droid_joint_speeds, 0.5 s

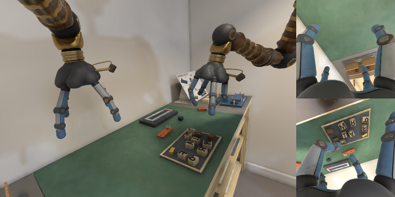R joints -93 -37 56 137 23 -99 34, 446 -155 202, 25 8 -97, 92 30 26, 46, tips 0 -33 179, 144 0 160, 0 32 179, -144 0 160. L joints 40 69 -91 84 71 -82 55, 760 193 249, 4 -8 -100, -98 -18 -2, 195, tips 0 110 179, 110 0 179, 0 -110 179, -110 0 179. Torso joints 605. Base. Camera 343 473 401, 51 -83 -25, -86 -50 -10

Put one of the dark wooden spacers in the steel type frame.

[0.01, -0.13, -0.13, -0.32, 0.16, 0.20, -0.86, 0.77, 0.000, 0.000, 0.000, 0.000, 0.000, 0.000, 0.000, 0.000, 0.000, 0.000, 0.000, 0.000, 0.00, 0.00, 0.00, 0.00, 0.00, 0.00, 0.00, 0.00, 0.000, 0.000, 0.000, 0.000, 0.000, 0.000, 0.000, 0.000, 0.000, 0.000, 0.000, 0.000, -0.001, 0.000, 0.000, 0.000]
